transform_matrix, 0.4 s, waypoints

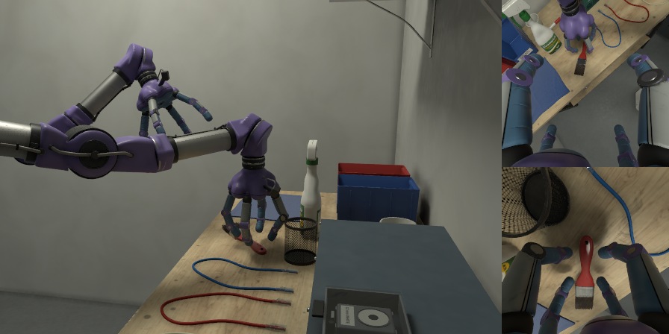R 798 -316 43, 1 1 -100, -60 80 0, 73, tips 0 -47 179, 46 0 179, 0 47 179, -48 0 179. L 730 -23 277, 18 -54 -82, -75 -62 23, 195, tips 0 110 179, 110 0 179, 0 -110 179, -110 0 179. Camera 148 -1187 471, 58 79 -22, 81 -59 0
right matrix: -0.803 -0.596 0.011 0.798 -0.596 0.803 0.006 -0.316 -0.012 -0.002 -1.000 0.043; gripper: 0.073; thumb: 0.000 -0.047 0.179; index: 0.046 0.000 0.179; middle: 0.000 0.047 0.179; ring: -0.048 0.000 0.179
left matrix: 0.633 -0.752 0.184 0.730 -0.576 -0.616 -0.537 -0.023 0.517 0.234 -0.823 0.277; gripper: 0.195; thumb: 0.000 0.110 0.179; index: 0.110 0.000 0.179; middle: 0.000 -0.110 0.179; ring: -0.110 0.000 0.179

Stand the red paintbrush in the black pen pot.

right matrix: -0.818 -0.575 0.004 0.799 -0.575 0.818 0.001 -0.316 -0.004 -0.001 -1.000 0.013; middle: 0.000 0.046 0.179; ring: -0.047 0.000 0.179
